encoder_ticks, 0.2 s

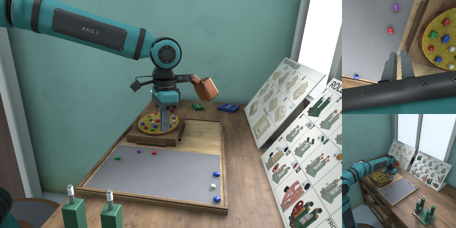R joints -41 -1 108 0 73 -10, 498 376 96, 1 0 -100, -78 63 -1, 10. Camera 858 -190 389, -48 80 -35, 86 52 1
1583,2036,3273,2042,2878,1934,10

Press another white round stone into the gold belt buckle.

1492,2014,3288,2048,2887,2008,0
